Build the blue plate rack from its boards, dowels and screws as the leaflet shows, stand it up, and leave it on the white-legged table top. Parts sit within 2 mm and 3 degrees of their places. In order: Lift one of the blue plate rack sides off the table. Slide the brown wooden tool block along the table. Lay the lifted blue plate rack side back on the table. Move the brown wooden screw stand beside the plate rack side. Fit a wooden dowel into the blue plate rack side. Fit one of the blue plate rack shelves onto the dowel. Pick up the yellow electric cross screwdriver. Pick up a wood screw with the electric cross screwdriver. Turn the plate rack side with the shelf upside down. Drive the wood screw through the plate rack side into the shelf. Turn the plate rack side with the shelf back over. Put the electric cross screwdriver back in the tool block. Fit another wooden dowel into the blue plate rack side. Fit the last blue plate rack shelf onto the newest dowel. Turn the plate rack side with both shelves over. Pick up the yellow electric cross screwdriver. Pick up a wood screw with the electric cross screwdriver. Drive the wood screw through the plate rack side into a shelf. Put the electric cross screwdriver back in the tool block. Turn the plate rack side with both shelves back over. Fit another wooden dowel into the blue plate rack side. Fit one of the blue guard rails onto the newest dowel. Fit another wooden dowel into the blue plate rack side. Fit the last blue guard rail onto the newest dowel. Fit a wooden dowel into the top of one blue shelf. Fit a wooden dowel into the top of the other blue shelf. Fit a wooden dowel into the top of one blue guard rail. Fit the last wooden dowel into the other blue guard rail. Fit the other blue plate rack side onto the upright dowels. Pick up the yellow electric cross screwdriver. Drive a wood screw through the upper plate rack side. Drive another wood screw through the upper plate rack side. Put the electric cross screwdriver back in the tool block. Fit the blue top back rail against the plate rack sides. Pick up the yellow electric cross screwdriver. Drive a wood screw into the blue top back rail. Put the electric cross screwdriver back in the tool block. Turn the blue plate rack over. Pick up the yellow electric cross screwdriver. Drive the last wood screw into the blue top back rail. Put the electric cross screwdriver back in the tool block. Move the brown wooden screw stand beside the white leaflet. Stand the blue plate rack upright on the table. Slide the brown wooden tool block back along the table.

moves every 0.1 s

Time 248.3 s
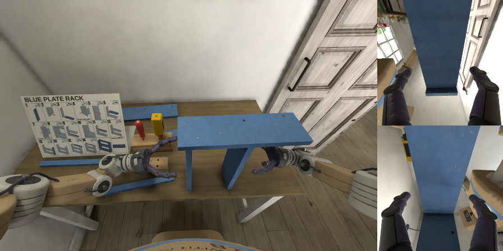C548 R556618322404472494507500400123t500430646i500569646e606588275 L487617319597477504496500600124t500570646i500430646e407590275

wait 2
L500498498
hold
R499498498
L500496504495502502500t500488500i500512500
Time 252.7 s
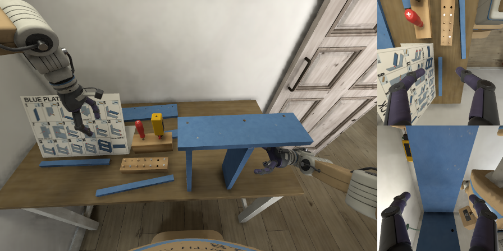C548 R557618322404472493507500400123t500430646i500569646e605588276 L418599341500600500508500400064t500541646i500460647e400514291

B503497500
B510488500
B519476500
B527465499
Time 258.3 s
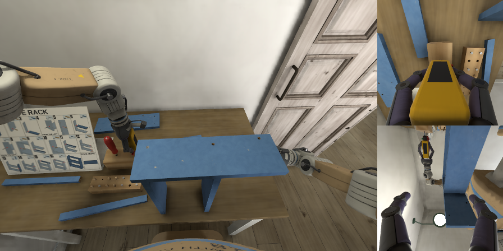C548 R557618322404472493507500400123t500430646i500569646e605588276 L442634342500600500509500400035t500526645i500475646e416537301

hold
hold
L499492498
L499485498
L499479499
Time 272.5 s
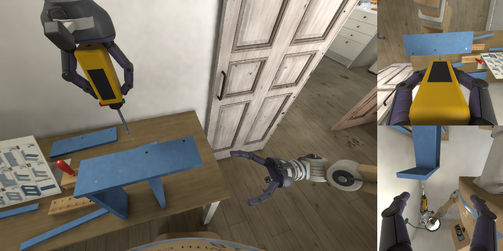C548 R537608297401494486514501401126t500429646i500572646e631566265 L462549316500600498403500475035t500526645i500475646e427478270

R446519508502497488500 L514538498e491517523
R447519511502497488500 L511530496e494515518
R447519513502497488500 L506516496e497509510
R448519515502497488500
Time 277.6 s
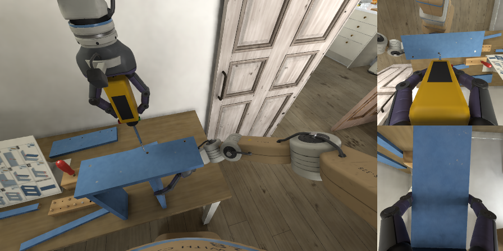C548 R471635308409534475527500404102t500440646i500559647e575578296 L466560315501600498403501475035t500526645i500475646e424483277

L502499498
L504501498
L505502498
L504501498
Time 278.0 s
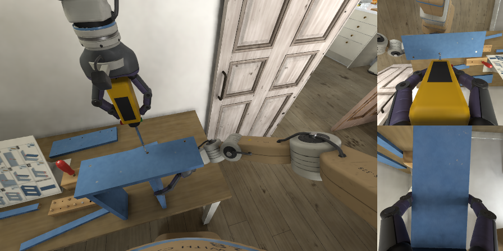C548 R471635308409534475527500404102t500440646i500559647e575578296 L468561315501600498403501474035t500526645i500475646e425484277

L502500498
hold
hold
hold
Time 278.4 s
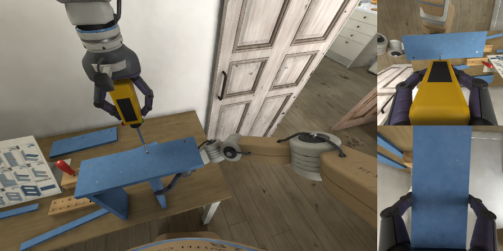C548 R471635308409534475527500404102t500440646i500559647e575578296 L468562315501600498403501475035t500526645i500475646e425484278

hold
L501501499
L501504499
L500505499
L500505498
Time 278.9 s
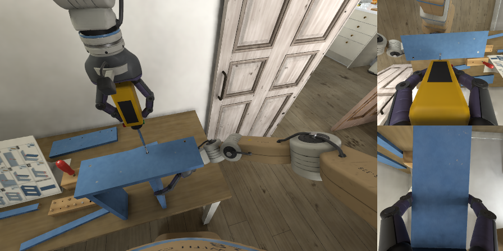C548 R471635308409534475527500404102t500440646i500559647e575578296 L468564315501600498403501475035t500526645i500475646e425485279

L500506498
L501507498
L501506498
L500504499
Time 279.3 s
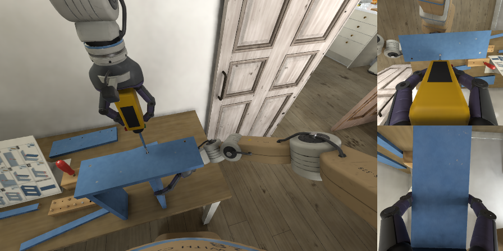C548 R471635308409534475527500404102t500440646i500559647e575578296 L468568315501600498403501475035t500526645i500475646e424487280

L500504498
L500503498
L500504498
L500505499
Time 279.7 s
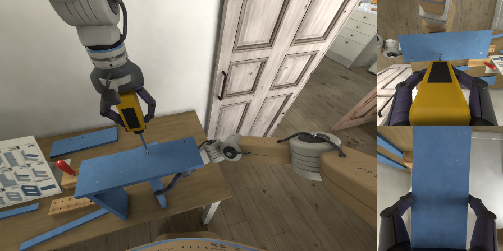C548 R471635308409534475526500404102t500440646i500559647e575578296 L468569316502600498403501474034t500526645i500474646e424488281

L500505499
hold
hold
hold
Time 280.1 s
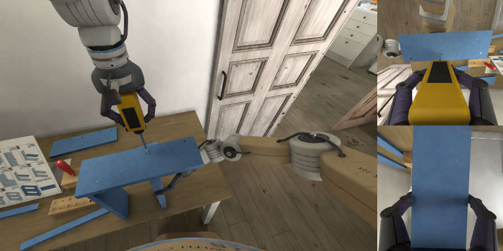C548 R472635308409534475527500404102t500440646i500559647e574578296 L468569316501600498403501474034t500526645i500475646e424488282

hold
L499505498
L499507497
L498508497
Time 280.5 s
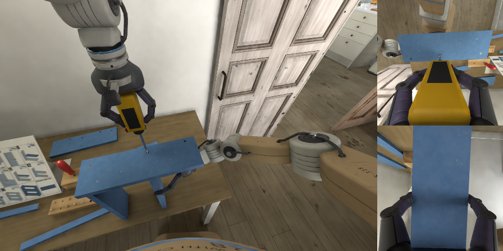C548 R471635308409534475526500404102t500440646i500559647e574578296 L468569316501600498403501474034t500525645i500475646e424488282

L498509498i500551468
L499509498
L499509498
L499509498
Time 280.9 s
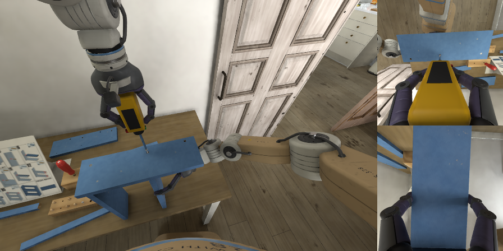C548 R471636308409534475526500404102t500440646i500559647e574578296 L468570316502600499403501474034t500525645i500474646e423488282

L499509498
L499509498
L499509498
L499509498
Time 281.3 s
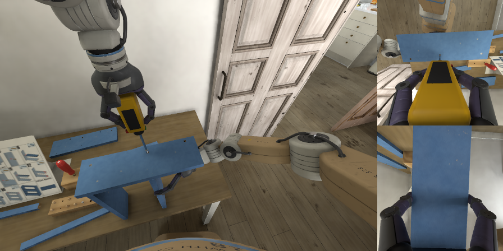C548 R471636308409534475526500404102t500440646i500559647e574578296 L468570316502600499404501474034t500525645i500474646e423488282

hold
L499509498
hold
L499509498
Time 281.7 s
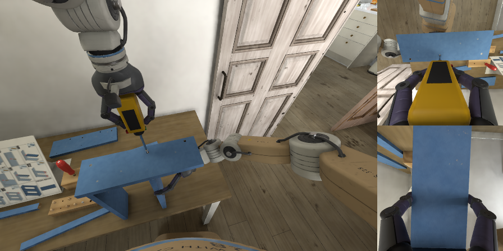C548 R471635308409534475526500404102t500440646i500559647e574578296 L468571316502600499404501474034t500525645i500474646e423489282

hold
L499509498
hold
L499509497
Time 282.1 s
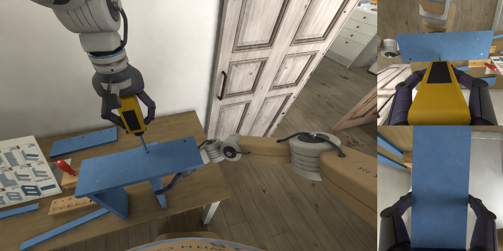C548 R471635308409534475526500404102t500440646i500559647e574578296 L468571316502600498404501474034t500525645i500474646e423489283

hold
L499509498
hold
hold
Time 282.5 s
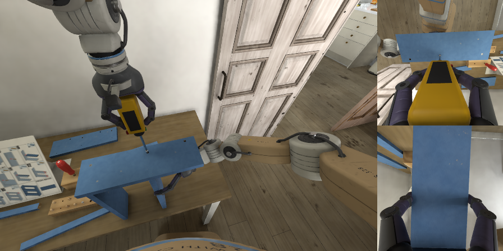C548 R471635308409534475526500404102t500440646i500559647e574578296 L468571316502600499404501473034t500525645i500474646e423489283

L500506498
L501504498
L500503499
L500503498
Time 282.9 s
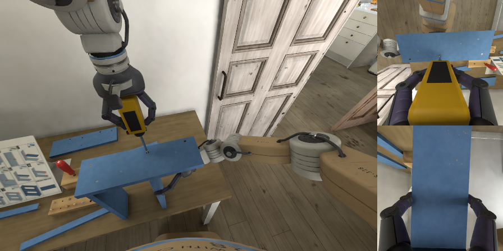C548 R471635308409534475526500404102t500440646i500559647e575578296 L468571316501600498404501474034t500525645i500474646e423489282

hold
hold
L500503499
L499503500
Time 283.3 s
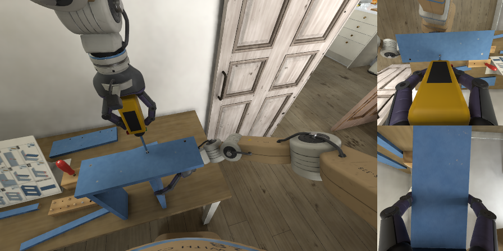C548 R472635308409534475526500404102t500440646i500559647e575578296 L468571316501600498404501474034t500525645i500474646e423489283

hold
hold
hold
L499506498
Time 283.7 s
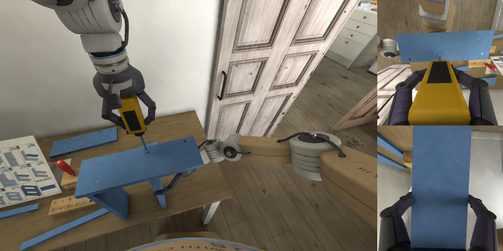C548 R471635308409534475526500404102t500440646i500559647e575578296 L468571316501600498404501474034t500525645i500474646e423489283

L499509498
L499509498
hold
L499510499
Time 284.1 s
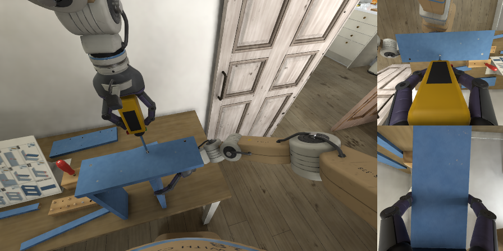C548 R471636309409534475526500404102t500440646i500559647e574578296 L468572316502600498404501473034t500525645i500474646e423489283

hold
hold
L498510498
hold
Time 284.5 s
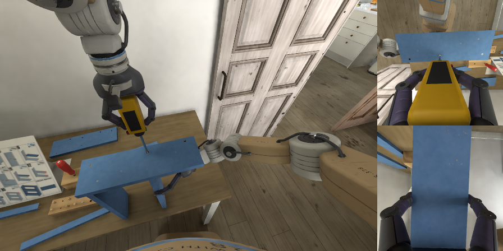C548 R471636309409534475526500404102t500440646i500559647e574578296 L468572316502600498404501473034t500525645i500474645e423489283

L499511498
hold
hold
L499511498
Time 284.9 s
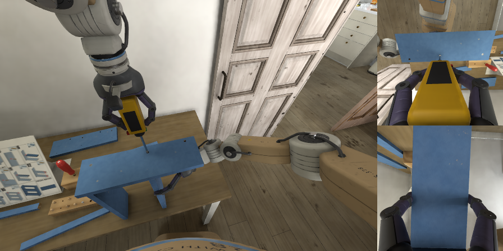C548 R471636309409534475526500404102t500440646i500559647e574578296 L468572316502600498404501473034t500525645i500474645e423490283

hold
L499511498
hold
L499511498
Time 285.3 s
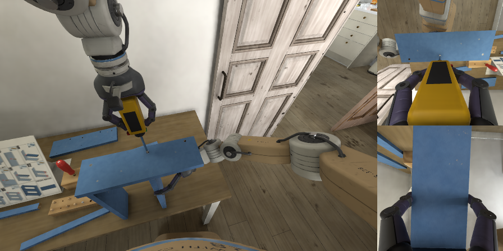C548 R471635309409534475526500404102t500440646i500559647e574578296 L468573316502600498404501473034t500525645i500474645e423490284

hold
L499511498
hold
L498511498
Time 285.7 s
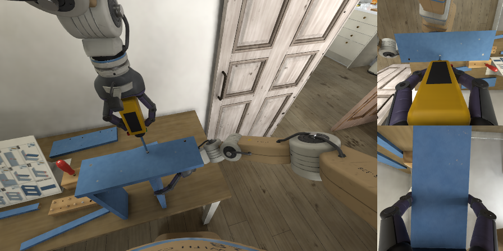C548 R471635309409534475526500404102t500440646i500559647e574578296 L468573316502600498404501473034t500525645i500474645e423490284

L498512498
hold
L499512498
hold
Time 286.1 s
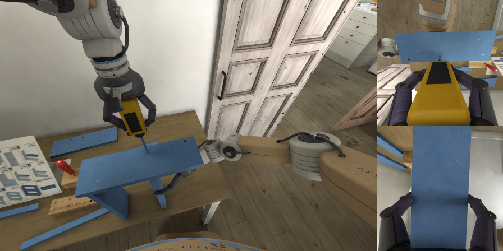C548 R471636309409534475526500404102t500440646i500559647e574578296 L468573316502600498404501473034t500525645i500474645e422490284

L499512498
hold
L499512498
L499512498
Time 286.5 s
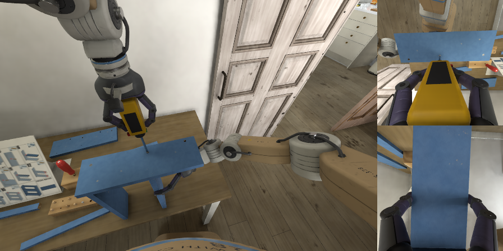C548 R471636309409534475526500404102t500440646i500559647e574578296 L468574316502600498404501473034t500525645i500474645e422490284

L499512498
L499512498
L499512498
L499512498
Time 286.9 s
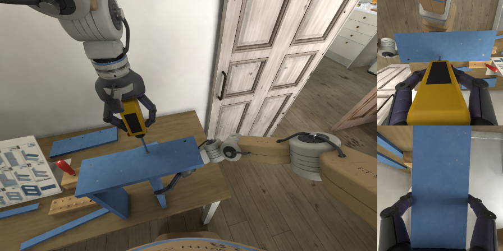C548 R471636309409534475526500404102t500440646i500559647e574578296 L468574316502600498404501473034t500525645i500474645e422491284

hold
hold
hold
hold
